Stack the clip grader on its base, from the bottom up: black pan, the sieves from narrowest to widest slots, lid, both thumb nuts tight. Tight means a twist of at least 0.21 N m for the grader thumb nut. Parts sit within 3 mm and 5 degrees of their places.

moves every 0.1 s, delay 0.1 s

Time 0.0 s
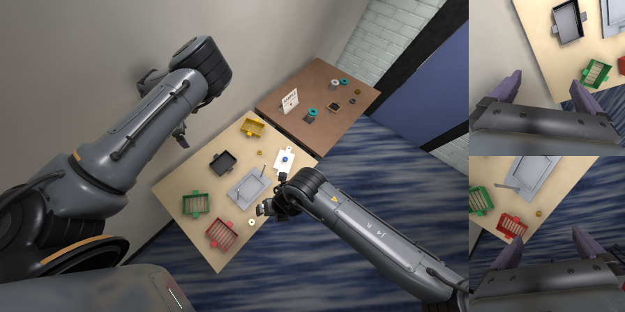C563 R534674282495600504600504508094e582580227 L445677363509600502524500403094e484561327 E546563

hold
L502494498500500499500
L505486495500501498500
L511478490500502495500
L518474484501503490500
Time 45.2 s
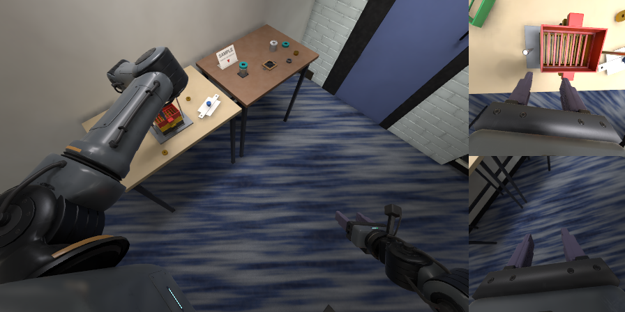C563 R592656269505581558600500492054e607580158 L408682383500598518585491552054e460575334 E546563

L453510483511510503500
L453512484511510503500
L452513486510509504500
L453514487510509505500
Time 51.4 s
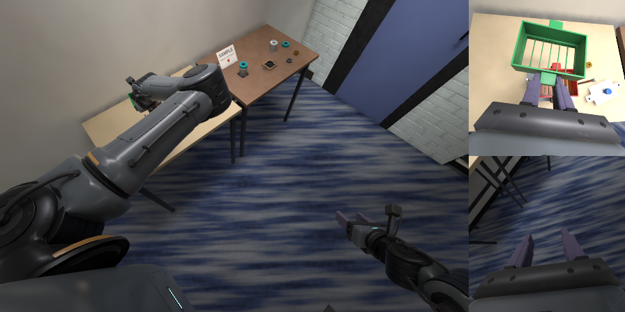C563 R592656269505581558600500492054e607579158 L407665393465577554584500555027e488575320 E546563

L531520495500493500500
L516529501500494500500
L503526504501496500500
L498518504501498500500
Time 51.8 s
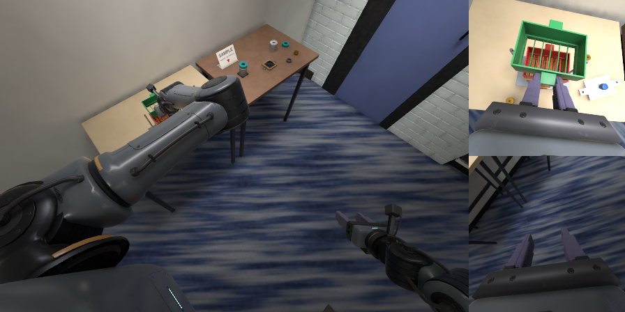C563 R592656269505581558600500492054e607579158 L421673391459577549577500564027e496577314 E546563

L498509502500499500500
L499502501
L500500501
hold
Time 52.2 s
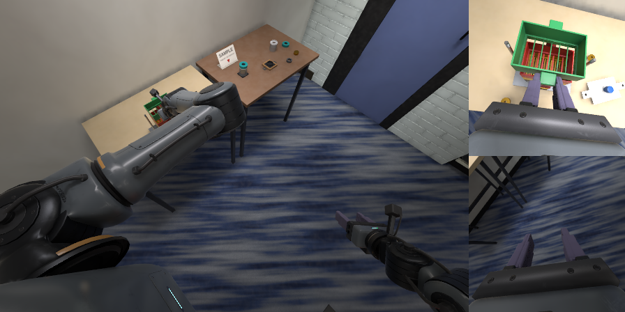C563 R592656269505581558600500492054e607579158 L421678392458577548575500566027e494581315 E546563

L500500500
L500504500
L500509500501499501500
L500509500
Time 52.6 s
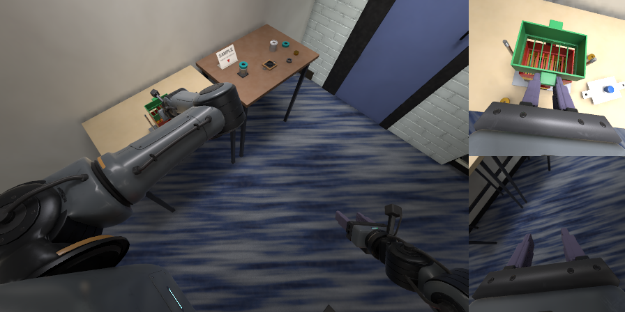C563 R592656269505581558600500492054e607579158 L421679392458577548575500566027e494582315 E546563

L501508500
L501506501
L500505500
L499505500
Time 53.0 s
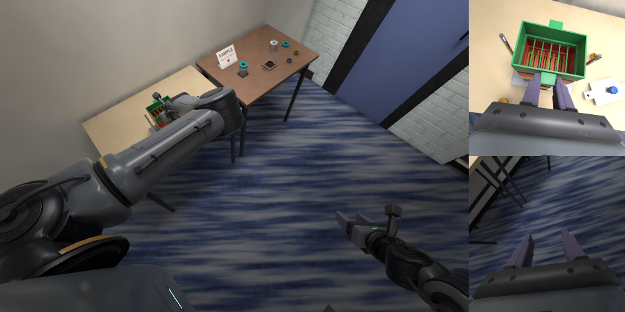C563 R592656269505581558600500492054e607579158 L421683392457576548575500567027e493584314 E546563

L500504500
L500503500
L501503501
hold
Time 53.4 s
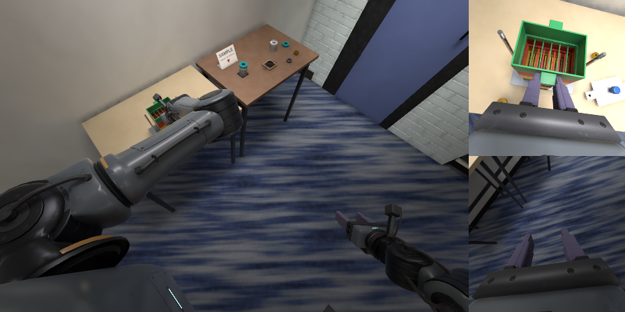C563 R592656269505581558600500492054e607579158 L421685392457576548575500567027e493586314 E546563

hold
L500501499500500500527
hold
hold
hold
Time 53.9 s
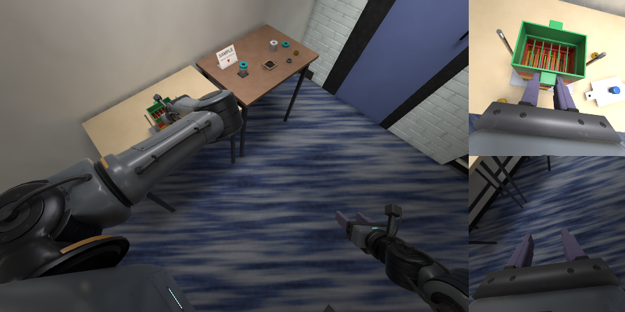C563 R592656269505581558600500492054e607579158 L421685392456576549574500567037e493586314 E546563

hold
hold
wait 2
L503490497
L504480494
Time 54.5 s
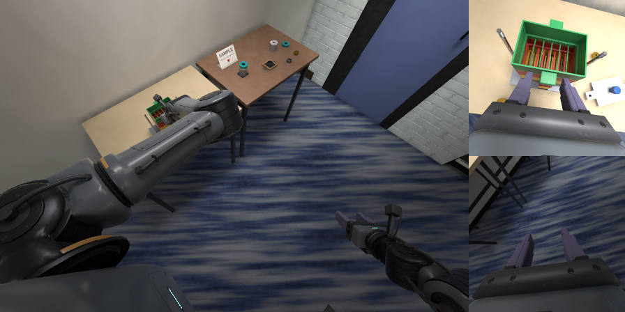C563 R592656269505581558600500492054e607579158 L421685392457576549575500567054e493586314 E546563

L500471495
L492465496
L479465499
L467470502e488481513
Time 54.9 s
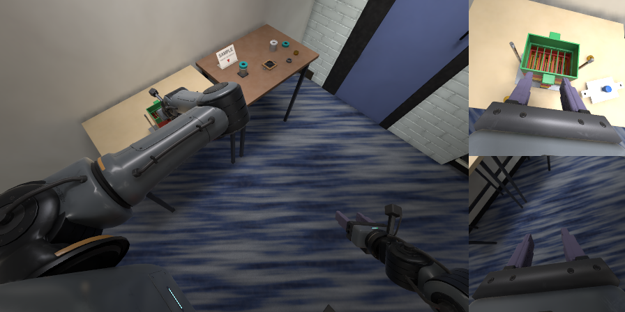C563 R592656269505581558600500492054e607579158 L421675390457576549575500567054e496578313 E546563

L460473504
L460475505
L464480504
L469484504
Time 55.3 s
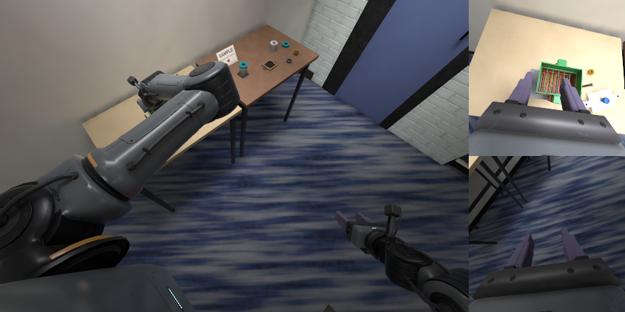C563 R592656269505581558600500492054e607580158 L405661392457576549575500567054e489572319 E546563

L476488503
L483493502
L491497501
hold
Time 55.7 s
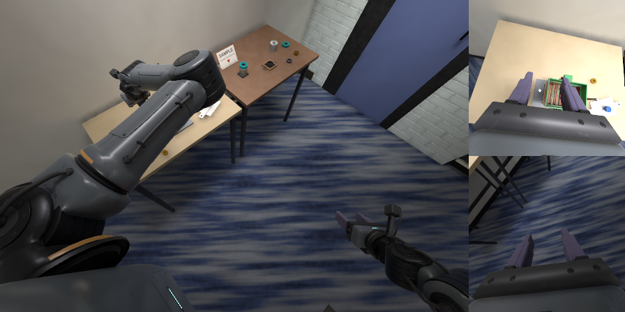C563 R592656269505581558600500492054e607580158 L394655393457576549575500567054e482570324 E546563

hold
hold
B501502504
B502509515
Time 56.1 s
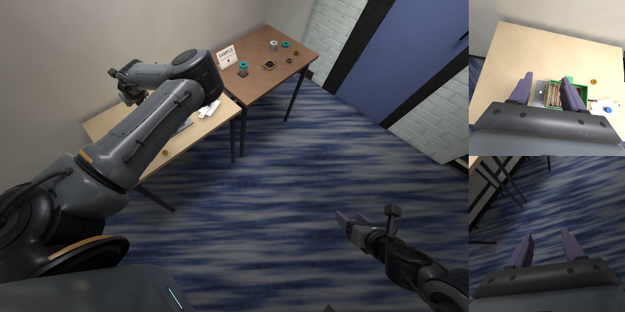C563 R592656269505581558600500492054e607580158 L393655393457576549574500567054e482570324 E546563

B504518531
L497498502 B506527546
B507534557
B507539564
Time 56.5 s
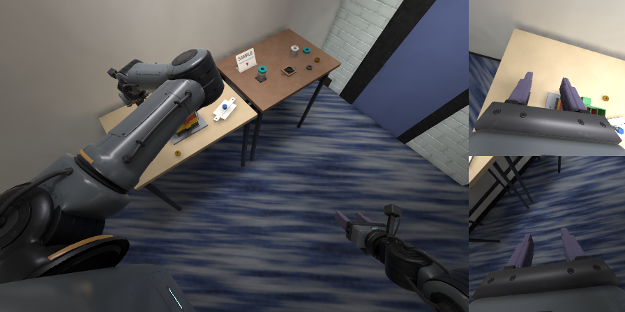C563 R587654280503581558600500495054e604577165 L384653398455576547573500569054e478567331 E546563

B508540567
B508540567
B507537562
B506531553
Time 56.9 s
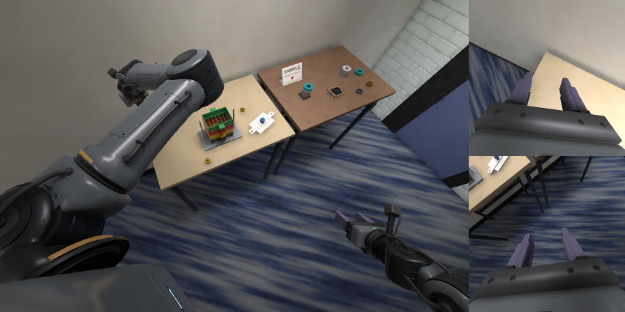C563 R590654275504581558600500493054e606577164 L389653398456576548574500567054e479568330 E546563

B505523541
B503515526
B501507511
B503504510
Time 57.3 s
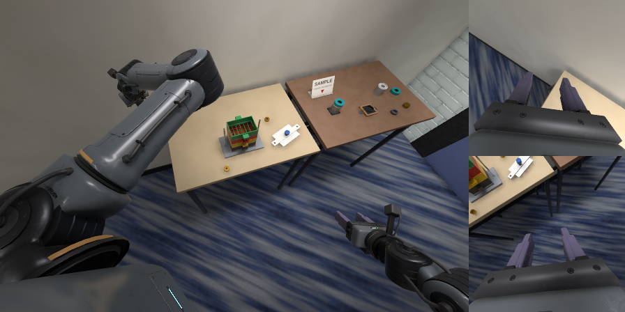C563 R591654276505581558600500492054e606578164 L391653399457576549574500567054e481568330 E546563

B508509522
B514517538
B519524551
B522529561
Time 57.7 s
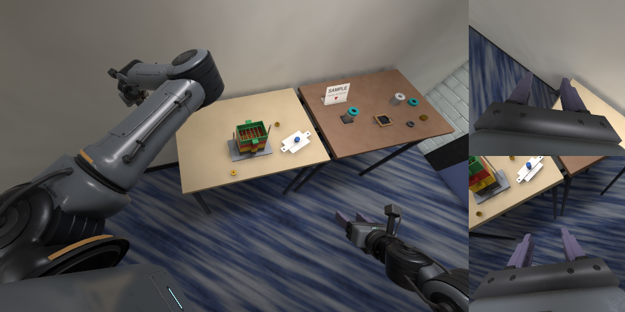C562 R592653284502581558600500497054e612576170 L386652397454576546571500571054e481567332 E546563

B523532567
B523533569
B522531566
B520528559
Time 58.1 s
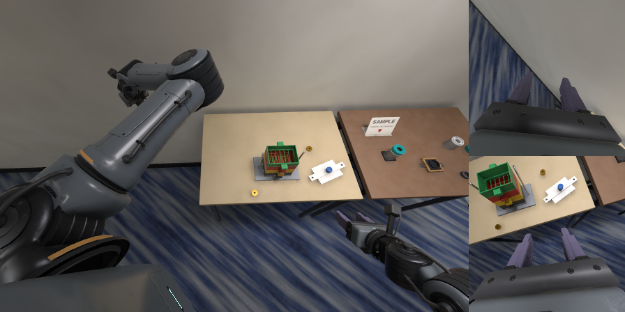C563 R590656276503581558600500495054e607579159 L387655394455576547573500569054e482569325 E546563

B517523548
B512516534
B507508519
B504503509
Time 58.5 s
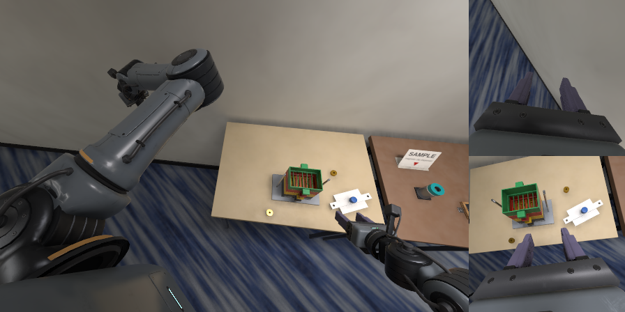C563 R590655278503581558600500494054e607578165 L388653397456576548573500568054e479568330 E546563

B507504514
B516508529
B525514545
B531518557
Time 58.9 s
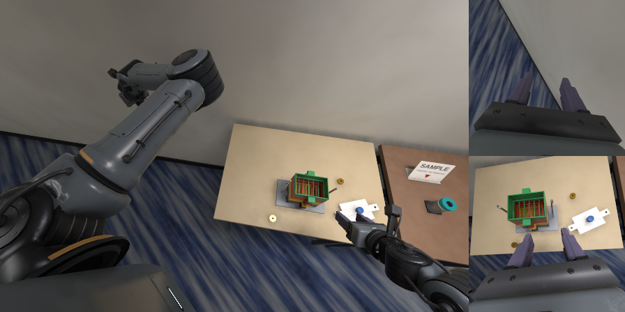C562 R588655280503581558600500494054e604578166 L386654399455576547573500568054e478568332 E546563

B535521564
B537522567
B536521566
B532519560
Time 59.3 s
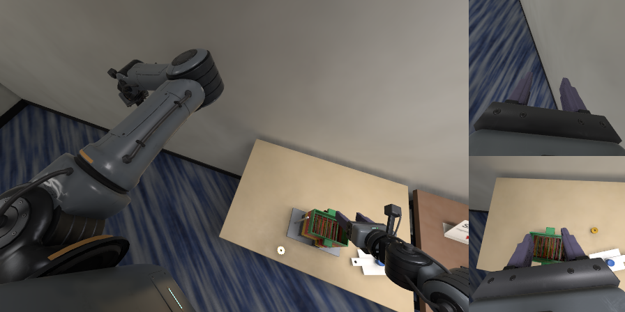C563 R591653280503581558600500495054e607577163 L388652398455576547573500569054e482567329 E546563

B526516550
B519511536
B511506520
hold
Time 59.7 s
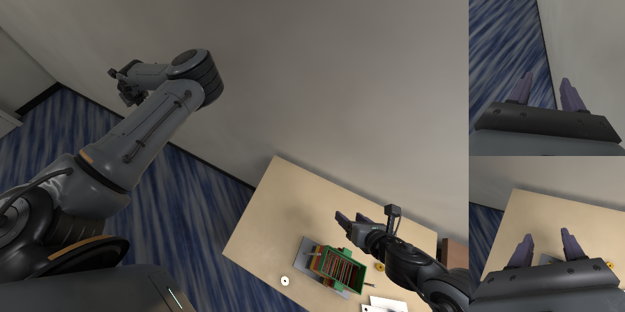C562 R594651278505581558600500492054e609574167 L395650402457576549575500566054e484565333 E546563

hold
hold
hold
hold
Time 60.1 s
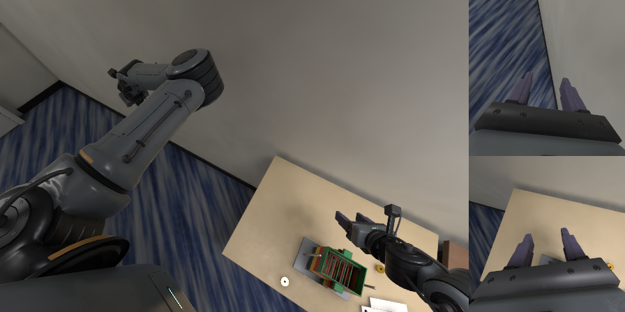C563 R594651278505581558600500492054e609574167 L395650402457576549575500567054e484564334 E546563

hold
hold
E495500
E478501
E451501
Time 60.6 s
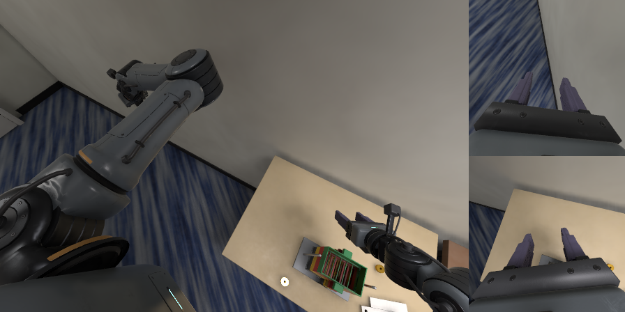C563 R593658278504581558600500492054e608581167 L393657401456576548574500567054e482571333 E545563

E420502
E391503
E368504
E352504
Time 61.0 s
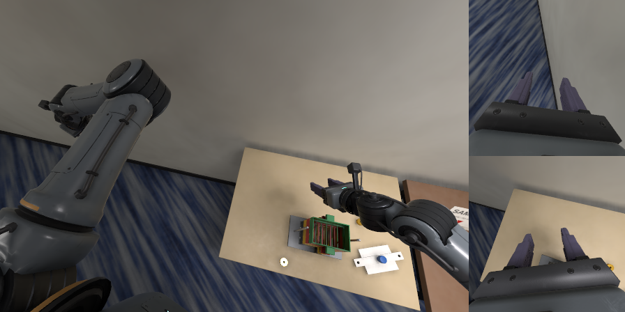C564 R576654299487581557598500522054e623577197 L349653358444576534551500586054e454568319 E524564

E344504
E345504
E355504
E374503
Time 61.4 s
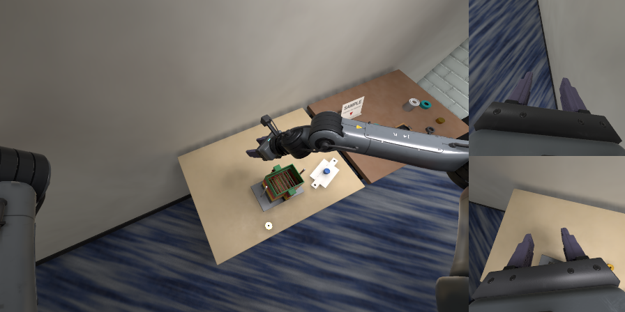C564 R519654331455581537564500577054e618578279 L302653239435576492488500599054e410568273 E485565

E400502
E431502
hold
hold
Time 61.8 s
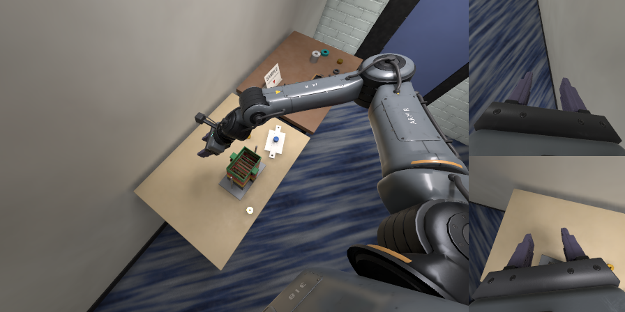C565 R466652335443581511519500598054e578576338 L322651150447576462442500581054e399566231 E461565

hold
hold
hold
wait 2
R509503505500501500500
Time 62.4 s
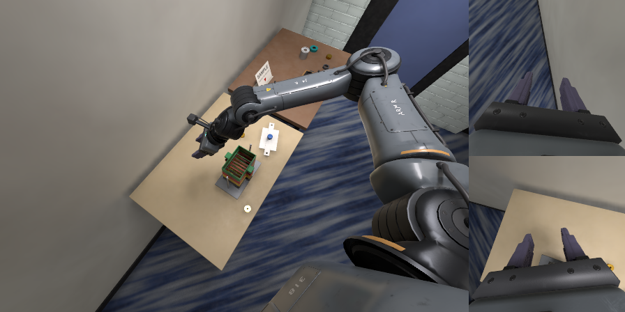C565 R466656328442581508514500599054e577580335 L330655136449576460438500579054e404570221 E459565

R519507511500503501500
R528512517500506501500
R533514522500509501500
R536515527501510502500
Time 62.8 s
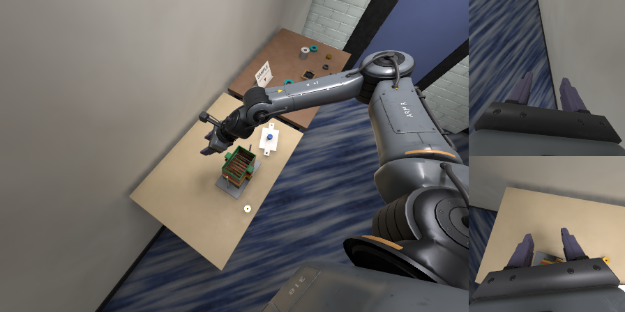C565 R473659332442581511519500598054e585581334 L330656136449576460438500579054e403570221 E459565

R538514529501511503500
R539514530501511502500
R538513531501511502500
R537514531501511502500
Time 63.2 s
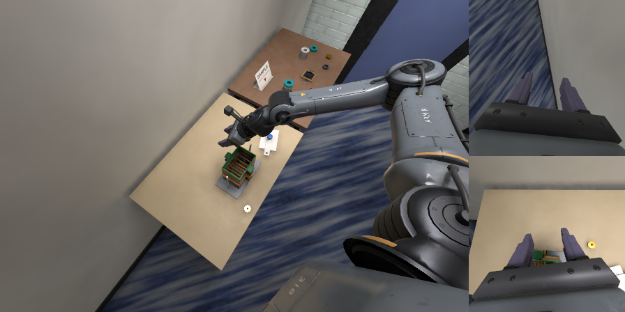C565 R490666344442579522535500594054e600582329 L330656136449576460438500579054e403570221 E459565

R538516529501511502500
R540518525501511502500
R541520523501511502500
R540523519501511502500
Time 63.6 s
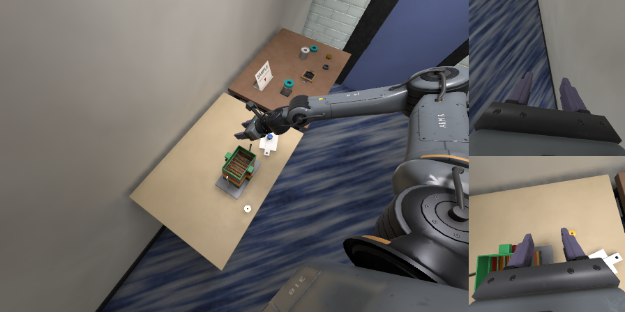C565 R507673357445577532550500586054e611582323 L330655136449576460438500579054e404570221 E459565

R541525516502511502500
R541526514502511502500
R541527513501511502500e507500495
R540527511502511502500
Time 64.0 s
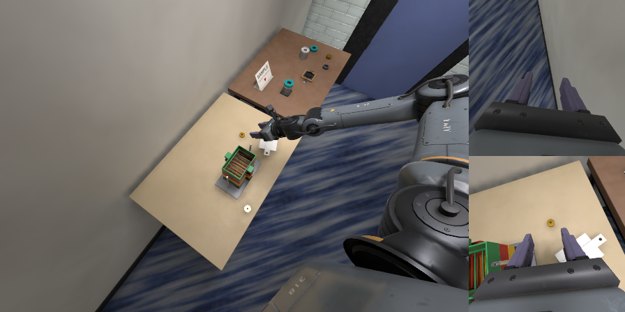C565 R525684365449574543564500577054e617582318 L330655136449576460438500579054e403570221 E459565

R539527510502511502500
R536527507501510501500
R529523507501509501500
R521519506501506501500
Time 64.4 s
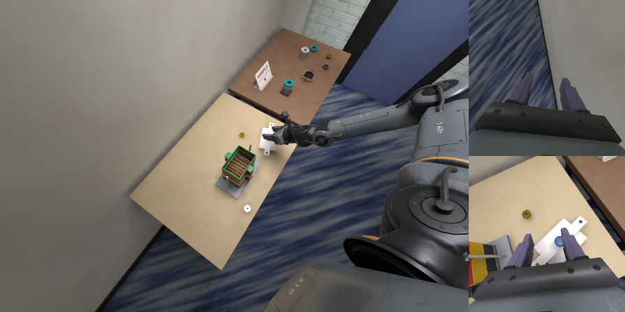C565 R544697369455572553577500564054e618585317 L330655136449576460438500579054e403570221 E459565

R513514504501504500500
R506508502
hold
hold
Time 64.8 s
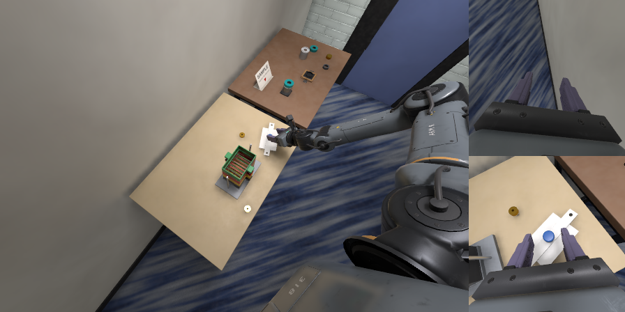C565 R549702371458571556580500560054e617588318 L330655136449576460438500579054e404570221 E459565

hold
R497508504
R495517507
R493521507
R494522507
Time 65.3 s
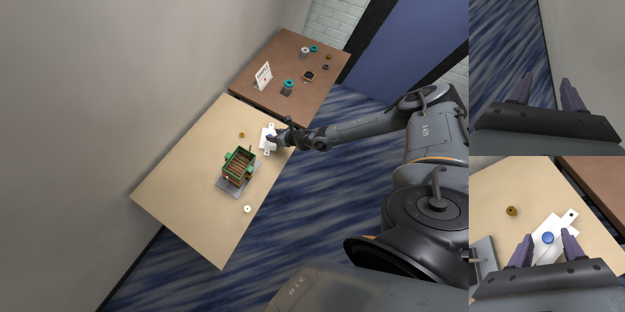C565 R548704372458571556580500560054e614591319 L330656136449576460438500579054e403570221 E459565

R496517506
R497510504
R499504502
hold
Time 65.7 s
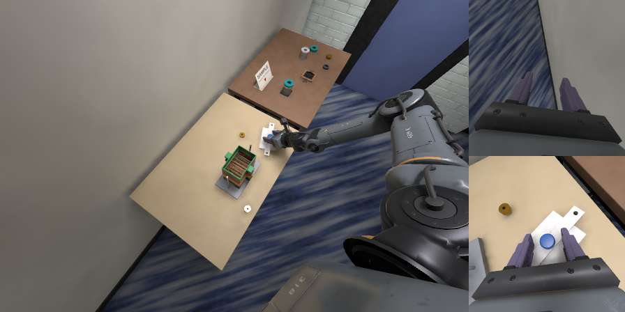C565 R546713375458571556580500560054e609597320 L330655136449576460438500579054e404570221 E459565

hold
R500500500500500500460
R500500500500500500460
R500500500500500500460
hold
R500500500500500500460
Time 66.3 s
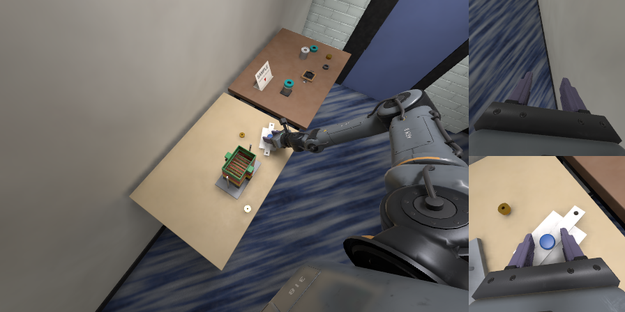C565 R546713375458571556580500560044e608597321 L330655136449576460438500579054e404570221 E459565

R500500500500500500470
hold
hold
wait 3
Re503503497
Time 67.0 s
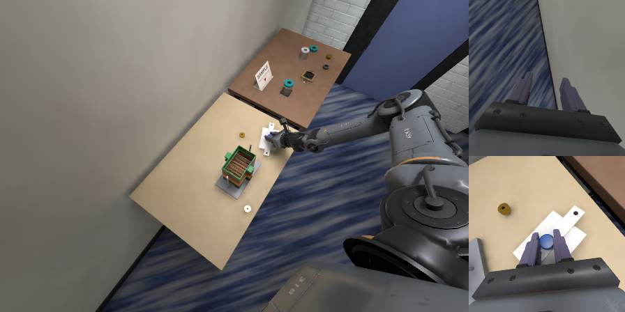C565 R546713375458571556580500560027e608597321 L330655136449576460438500579054e404570221 E459565

Re507506493
Re508508492
Re508507492
Re508506492
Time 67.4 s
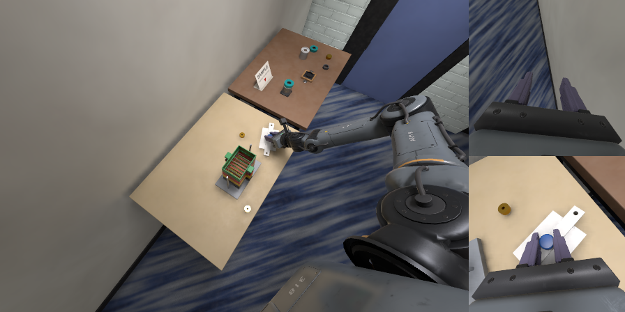C565 R546713375458571556580500560027e611599318 L330656136449576460438500579054e404570221 E459565

Re507507492
Re507507492
Re506507492
Re506508491
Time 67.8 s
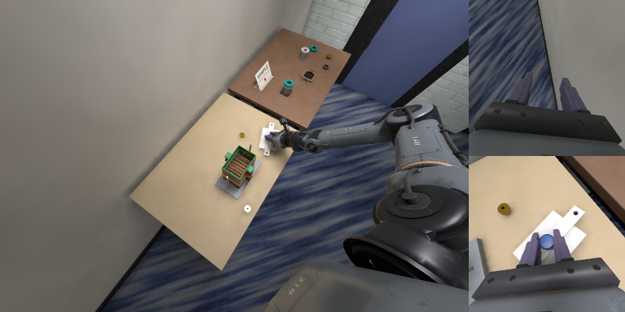C565 R546713375458571556580500560027e614602315 L330655136449576460438500579054e404570221 E459565

Re506508491
Re506508491
Re506508490
R500496499
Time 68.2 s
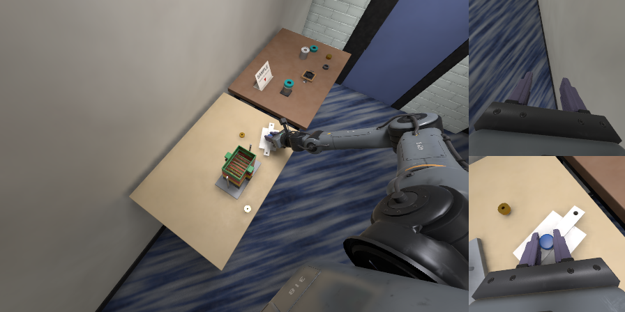C565 R546713375458571556580500560027e617605311 L330655136449576460438500579054e404570221 E459565

R500486498500501500500e508492497
R500474496501502500500
R499464489500504500500
R497459482500506501500
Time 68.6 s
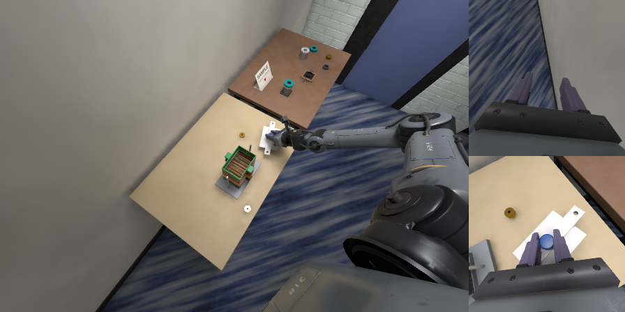C565 R546708374459571557581500559027e620602309 L330656136449576460438500579054e403570221 E459565

R496457477500506500500
R495457473500506500500
R494459471500507500500
R493460470500507500500
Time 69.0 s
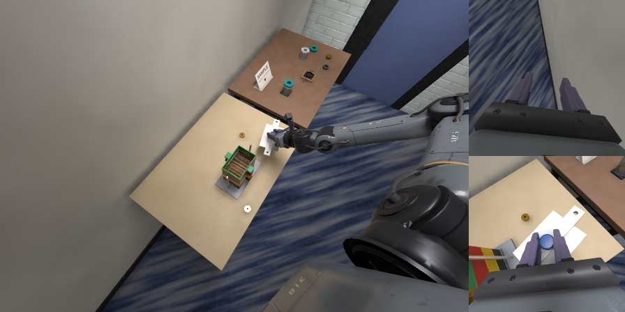C565 R544686362465571561587500550027e626587310 L330656136449576460438500579054e403570221 E459565

R490461469500507500500
R486464468500507501500
R480469466500507501500
R475476464500507500500
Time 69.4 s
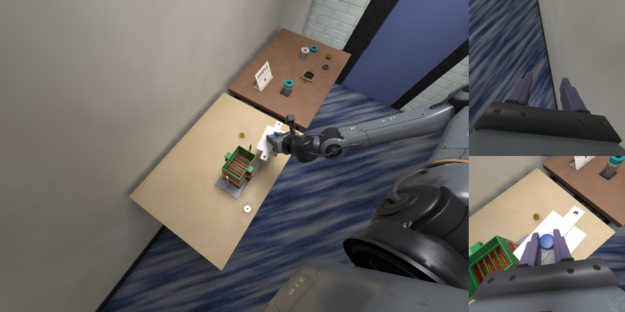C565 R539670348472571564592500540027e627577310 L330656136449576460438500579054e403570221 E459565

R471483462499507500500
R467489462500506500500e485558497
R465495464500506500500e479578489
R465502468500506500500e469575487
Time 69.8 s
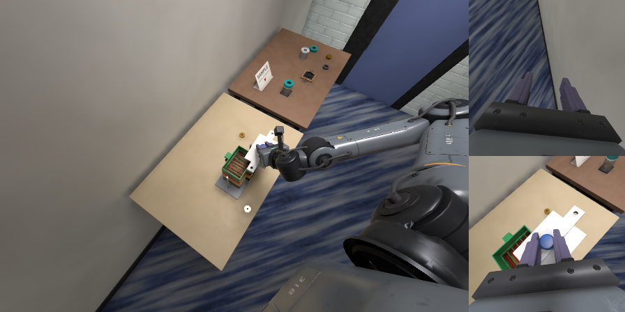C565 R526663331478571567595500531027e624592310 L330656136449576460438500579054e404570221 E459565

R465507477
R469511488
R478512497
R487511501
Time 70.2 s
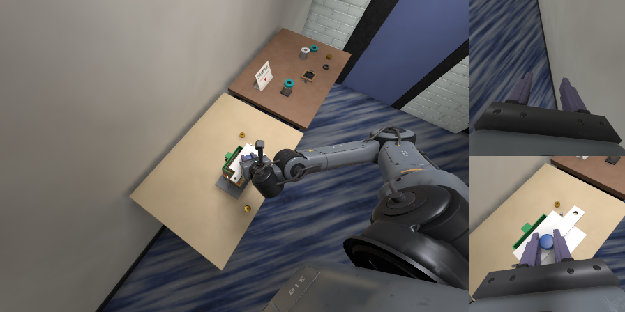C565 R513665323481571568596500527027e609617308 L330655136449576460438500579054e404570221 E459565

R495506501
hold
hold
hold
